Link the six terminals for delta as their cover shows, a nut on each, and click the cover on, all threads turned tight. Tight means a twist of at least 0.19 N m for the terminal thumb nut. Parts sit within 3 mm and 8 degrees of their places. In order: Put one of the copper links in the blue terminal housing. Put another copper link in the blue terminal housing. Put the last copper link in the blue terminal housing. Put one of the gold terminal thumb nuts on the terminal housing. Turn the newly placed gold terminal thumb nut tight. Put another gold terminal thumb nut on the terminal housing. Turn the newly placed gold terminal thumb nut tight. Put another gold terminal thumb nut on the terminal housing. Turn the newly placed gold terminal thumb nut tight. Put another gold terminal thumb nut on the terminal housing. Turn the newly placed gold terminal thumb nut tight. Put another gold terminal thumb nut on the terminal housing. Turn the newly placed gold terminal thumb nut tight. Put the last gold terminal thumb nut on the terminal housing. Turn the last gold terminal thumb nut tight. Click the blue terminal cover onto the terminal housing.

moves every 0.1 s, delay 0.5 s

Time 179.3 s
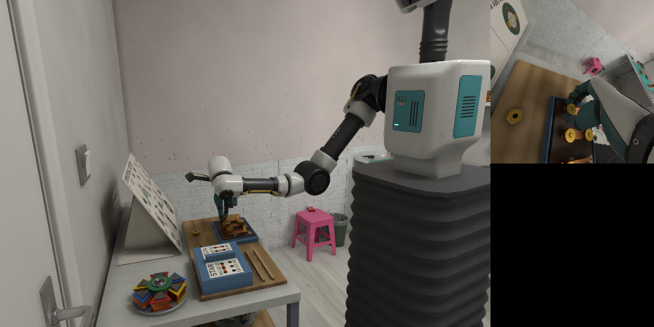C512 R477602509500600499517501599018t514530624i524562625m506564625r490543556l478542551e552564496

R503496500501439501500r500499503l500499503
R503497500501438501500r500500502l500500503
R502498500500439501500r500500502l500500502
R502498500500439500500r500500502
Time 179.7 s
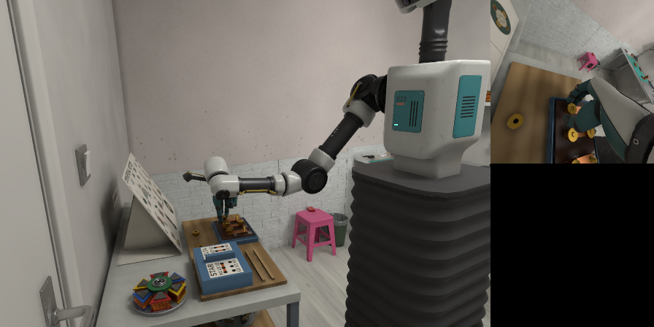C512 R476602509500600499516501599028t514525624i524567625m506569625r490543557l478542551e552564496

R501498500500439500500r500500502
R501498500500439501500r500500502l500500501
R501498499500439501500
R502498499499442500500r500499501
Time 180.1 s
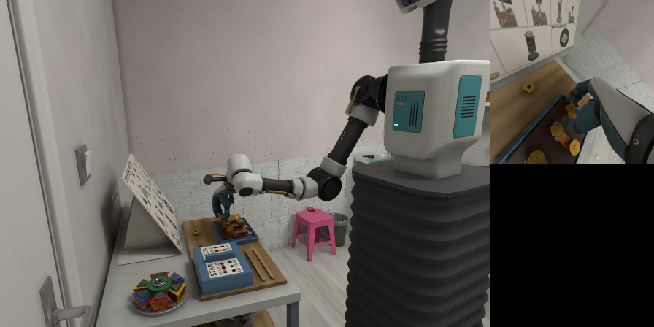C512 R477602509500600500442500582034t515522624i524571625m507572625r490541562l478540556e568574507

R501498499499445500500r500499501l501499501
R500498500499447500500
R500498501500450500500
R499498501500451499500i499501500m500499500
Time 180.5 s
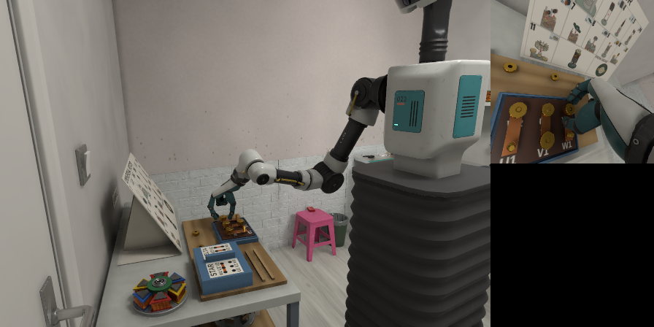C512 R477602509500600500401500514034t515522624i524571625m507572625r490541564l478540558e576573531

R499498500500451499500t501505499i499499500m500497499r500500499l500500499
R499499500499450499500t500505500i500495500m500495500r499500500l500501500
R499499500499448500500t500510500i500489500m500490500l500500501
R499499499500445500500t500499500i500501500m499500500l500500501
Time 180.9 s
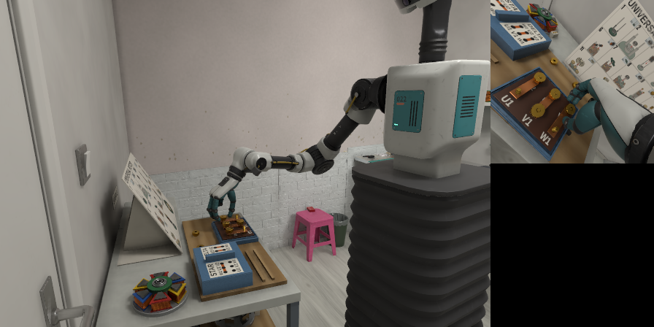C512 R478602509499600500418500443034t515522624i524571625m507572625r490540566l479539559e572560551

R500498498500456500500t500505499i500499500m499497499r500500499l500500499
R502498498500475500500t501508498i499498499m500497498r501500497l501500497
Rt501511498i499494499m500494499
Rm500496499r500500497l501501497
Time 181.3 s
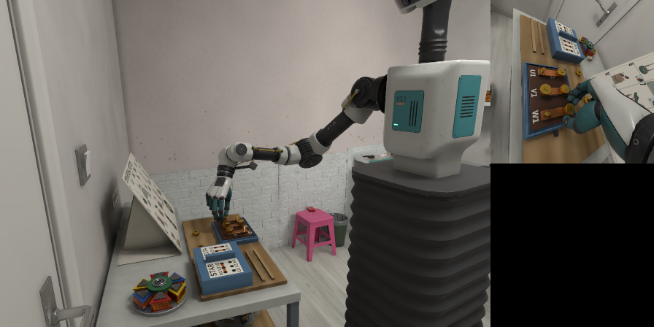C512 R477602510500600501469501405029t515525624i523570625m507569625r490540566l479539559e560555549

R502498499t501509498i500496499m500496499r500500497
R501498499500505500500t501509498r500500497l500500498
R501499499501524500500t501510498i500496499r500500497l500500498
R502498500501543500500m500496499r500500497l500500498
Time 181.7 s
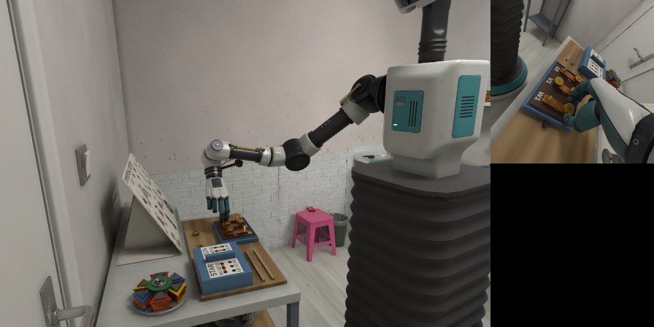C512 R477602510500600499525500403021t515529624i524566625m506564624r490540565l479539559e547553535

R504498500500553500500l500501498
R503498499499552500500t503510497i499496499r500501498l500501498
R503498498499551500500
R502498497499550501500
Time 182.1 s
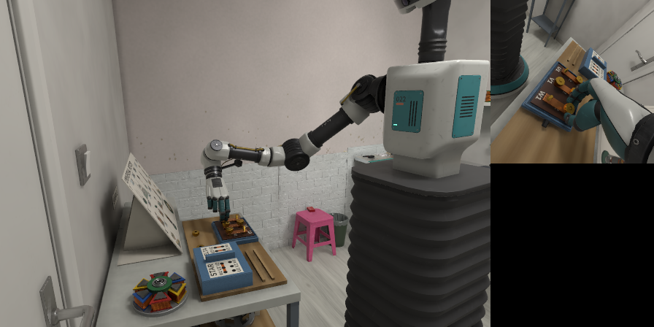C512 R477602510500600499524500403018t515530624i523564625m506563624r490540561l479540555e547553535

R502498497499550501500t504509498m500495498r499501499l500501499
R502498497499551501500
R502498497500552501500
R501498497500556500500t505509497r500501499l500500499
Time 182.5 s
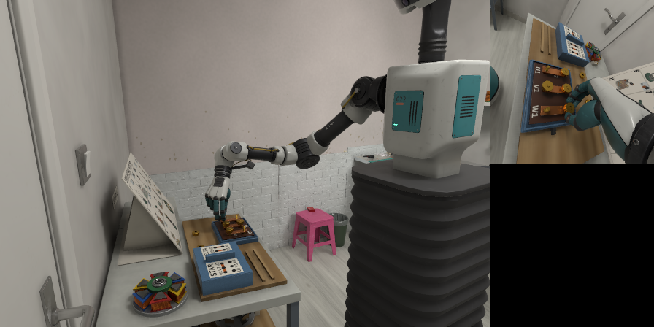C512 R477602510500600501465501406017t513531624i524565625m506563625r490540558l479541553e561555549

R501498497500559500500
R501499497500562500500
R500498497501562500500
R500498497501563500500
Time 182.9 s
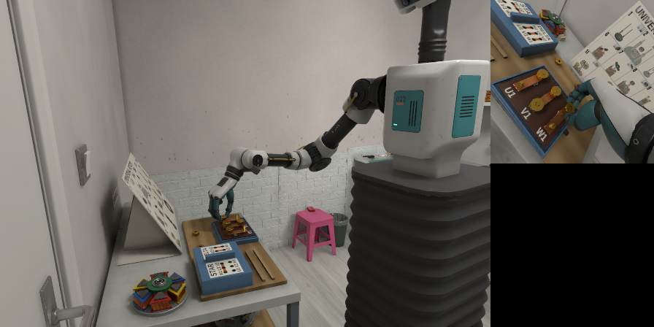C512 R477602510500600500415500447018t514531624i524565625m506563625r490541557l478542552e572561551

R499498497501562500500
R499498497501562500500
R499498497500562500500
R499498498500562500500
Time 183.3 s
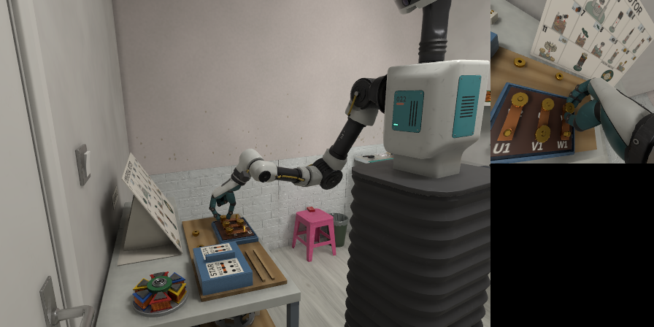C512 R478602510500600499402500519017t515531623i524565625m506563625r490542556l478542551e576573530

R499498498501559500500t503507498m500497498r500501500
R499498499501541499500t501503500i500499500m500499500
Rt500499500i500501500m500501500r500499500
R500498500500505500500t500497500i500503500m500503500r500499500
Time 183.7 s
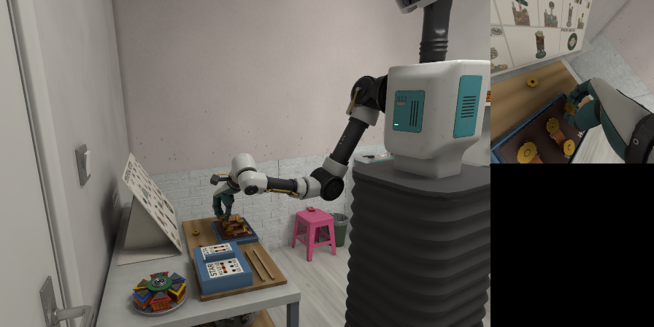C512 R478602510500600499447501585018t515531623i524565625m506562624r490542556l478542551e567574507

R500498499500499500500t501495500i500505500m500504500
R500497499500480500500t501493500i500506500m500508500r500498502l500499501
R501496499500458500500i500503500m500508500r500499506l501498505
R503496500500443501500m500505500r500499506l501499504
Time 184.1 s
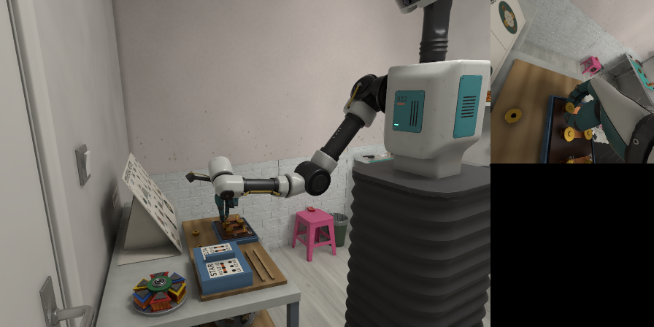C512 R478602509500600500517500598018t515531623i524565625m506563624r490543556l478542551e552565496

R503496501501440501500t500499501m500501501l500499503
R503497501501439501500m500499501r500500502l501498503
R502498500501439501500r500500502l501498503
R501498500500438500500r500500502
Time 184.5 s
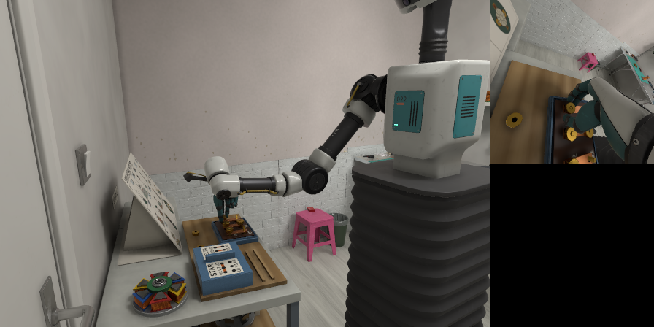C512 R477602509500600499514501599028t515526624i524570625m506568625r490541557l478541551e552565496

R501499500500438500500r500500502
R501499500500438500500r500500502l500501501
R501499499500439500500
R500498499499442500500l500501501
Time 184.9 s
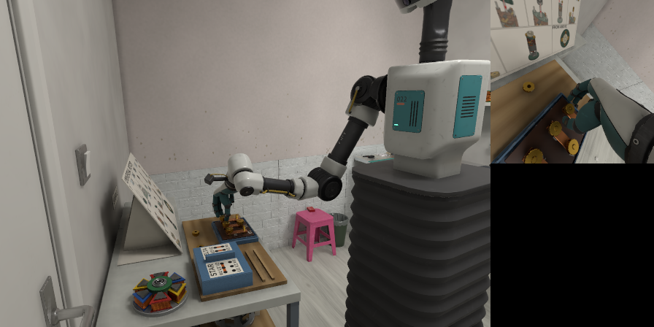C512 R478602509500600500441500581034t515522624i524571625m506572625r490540562l478539556e568575508

R500498499499446500500l500500501
R500498500499448500500
R500498501499450500500
R499498501499451499500t500502499m500499499
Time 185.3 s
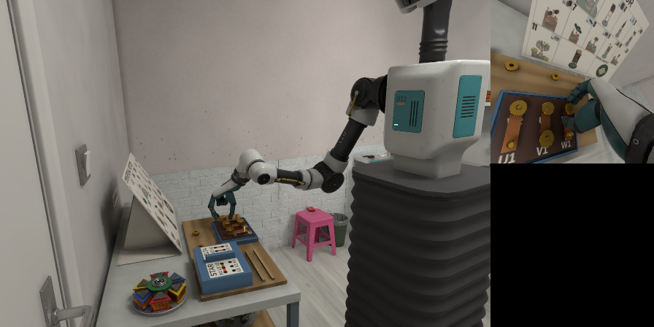C512 R478602510500600501401500512034t515523625i524571625m506572626r490540565l479538558e576573532

R499499501500452499500t500507499i500498500m500497499r500500499l500500499
R499499500500450499500t500505500i500494500m500494500r499500500l500500501
R499500500500447500500t500501500i500500501m500500501r499500500l500500501
R499499499499445500500i500500501m500500501r500500501
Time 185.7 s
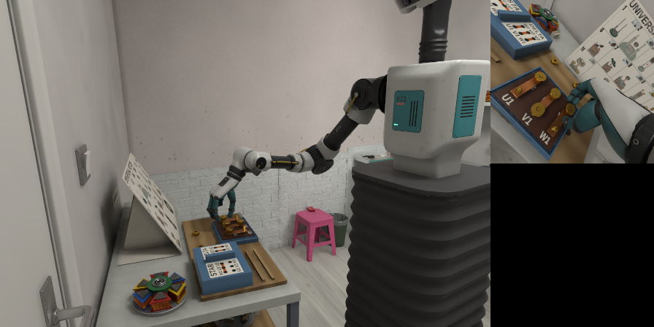C512 R478602509500600501419500442034t515523625i524571625m506572626r490540566l479539559e572560551

R501499498499457500500t500503500i500495500m500495500
hold
R502498499501493500500i500493499m500494499
Rt500501500i500499500m500499500
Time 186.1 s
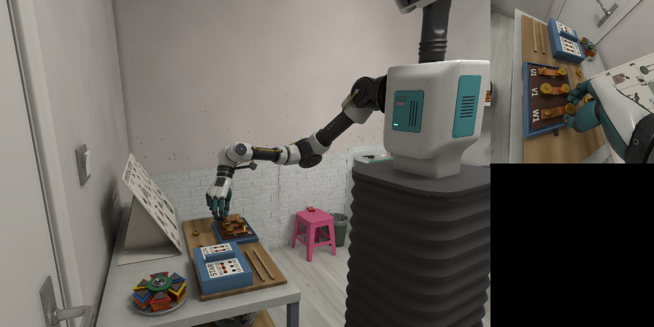C512 R478602510500600501470501405026t515527624i524569625m506569625r490540565l479539559e560555549

R502498500t500505498i499498499m500499499r500500498l501501498
R501499500500507500500t500510497i499496498m500497498r500500497l501500497
R501499500500526500500l501500497
R502498500500545500500r500500497l501500497
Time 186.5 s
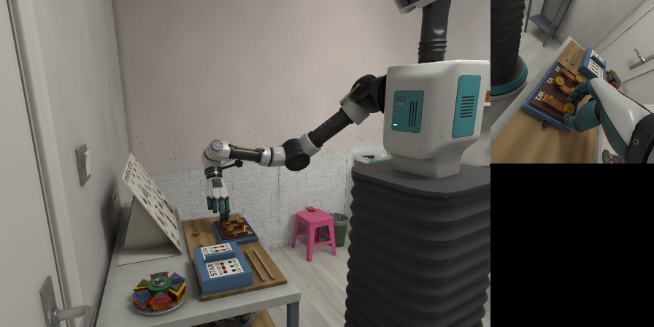C512 R477602510500600499525499403021t515528624i524564626m506565626r490540566l478539560e547553535

R503497500500553500500t501508498i499495499r500500497
R502497499499552500500t502509498i499494499m500496499r500500497l500500498
R501498498499550500500r500500497l500500498
R501498498500550501500m500495498l500500498
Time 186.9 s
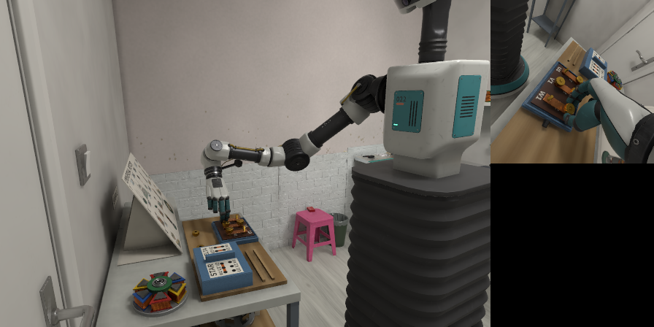C512 R477602510500600500524500403019t515529624i523563625m506563625r490540565l479539558e547553535

R502498498500549501500t503509498r500501497l500501498
R501498498500551501500
R501498498500553500500
R501498498500556500500t504509498r500501498l500501498
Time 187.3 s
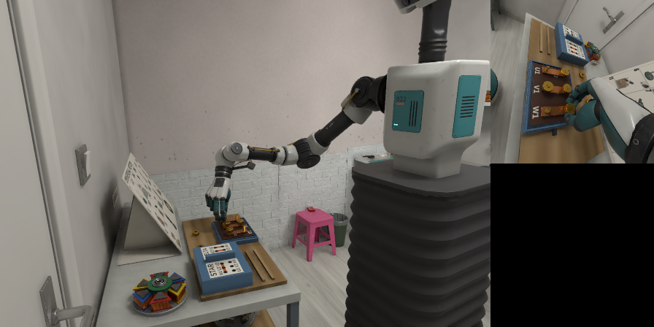C512 R477602510500600500463500407018t514531624i524564625m506564625r490540561l479539555e561555550

R501498498500559500500
R500498499501562500500
R500498498501562499500r499502499l500501500
R500498498501562499500
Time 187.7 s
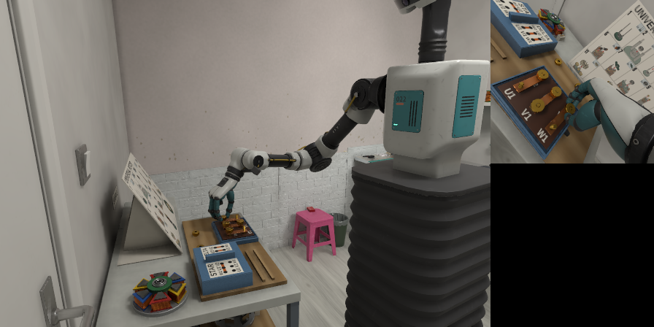C512 R478602510500600499414500449018t514530624i524563625m506563625r490540558l479540553e573561551

R500498498501562499500
R500498498501563499500
R500498498501562499500
R500498499501562499500
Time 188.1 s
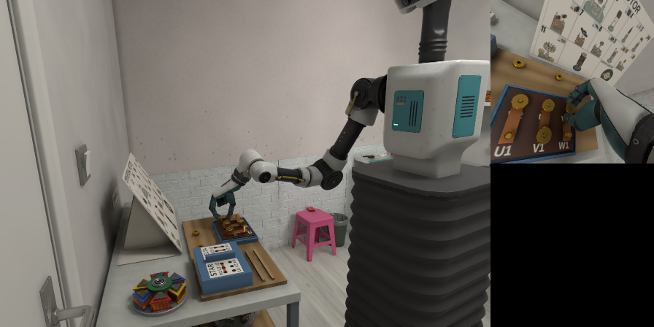C512 R478602510500600498402500522018t515530624i524563625m506563624r490541556l478541551e576574530

R500498499501558499500t502507498i499496499m500497499
R500497499501540499500t501503500i500499500m500499500
Rt500499500i500501500m500501500
R501498499500504499500t501497500i500504500m500503500
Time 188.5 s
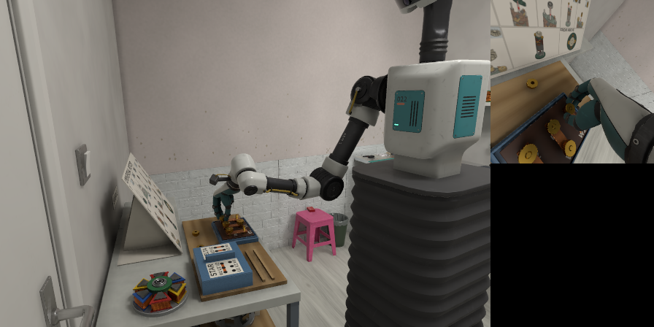C512 R478603510499600498449501586018t515530624i524563625m506563624r490543556l478542551e567574507

R502497499500497499500t501495500i500506500m500505500
R502497499500478499500t501493500i500507500m500508500r500498504l501498503
R502496499500457500500t500495500m500505500r500499503l500499503
R503497499500443500500r500498507l500498505
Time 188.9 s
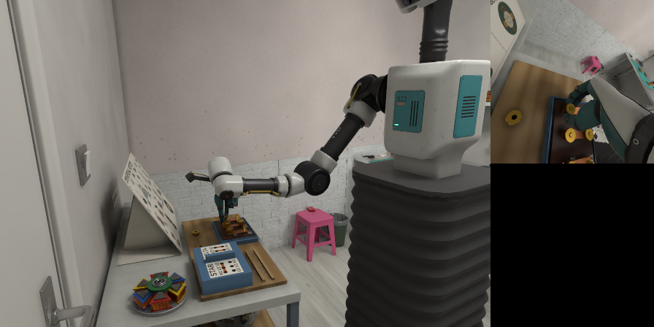C512 R477603509499600500518501598018t514530624i524563625m506563625r490543556l478542551e552565497

R503496500501439501500l500499503
R503498500501438501500r500500504
R502498500500439500500m500500501r500500502l501500502
R501499500500438500500r500500502
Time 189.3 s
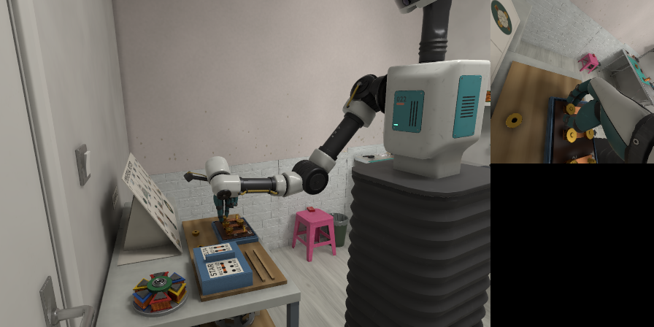C512 R477602509500600500512501599029t515525624i524569625m506569625r490542557l478541552e553565497

R500498499500439500500
R501499499500439501500r500500502l500500502
R501498499500439500500
R501499500499442500500
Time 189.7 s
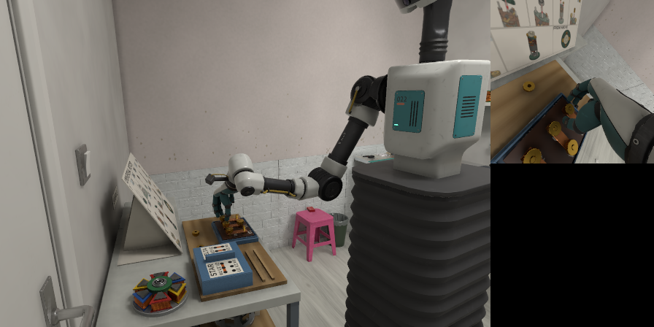C512 R478602509500600500440500580034t515522624i524571625m506571625r490540563l478539556e568575508

R500498500499445500500
R500499500499448500500
R499498500499451500500
R499498500499452499500t500501500m500498499
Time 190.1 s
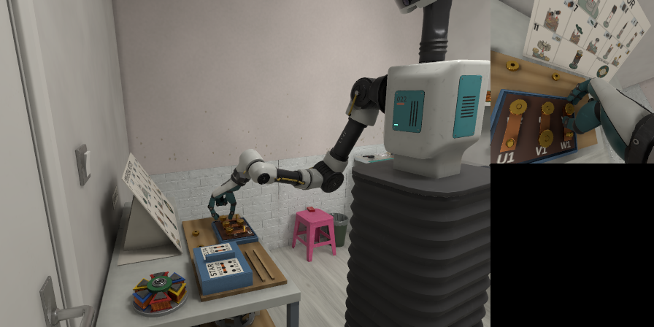C512 R478602510500600501401500510034t515522624i524571625m506571626r490540565l478539558e576573532

R499498501500451499500t501506499i500497500m500496499r500500498l501500499
R499499500500450499500t500507500i500493500m500493500r500500499l501500500
R499500500500447500500t500501500i500499500m500499500
R500500499500445500500t500499500i500498500m500499500r500500501
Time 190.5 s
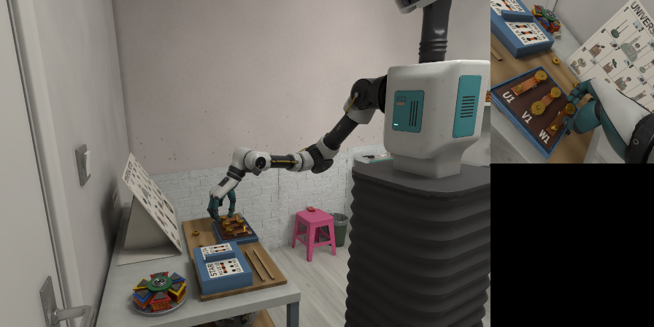C512 R478602510499600501420500440034t515522624i524571625m506571626r490541566l478539559e572560552

R501498498499459500500t500503500i500495500m500495500
R502497497500479500500t500503500i500495500m500496500
R502498500t500503500i500495500m500495500
Rt499500500i500499500m500499500
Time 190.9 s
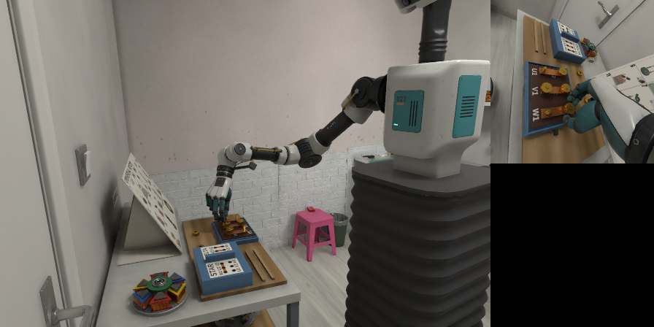C512 R477602510500600501472501404026t515526624i524568625m506567625r490541565l479539559e560555548

Rt500505499i499497499m500498499r500500499l500500499
R501499500500508500500t501509498i499495498m500496498r500500497l500500497
R501499501500528500500t501510498i499494498m500495498
R502498501500546500500r500500497
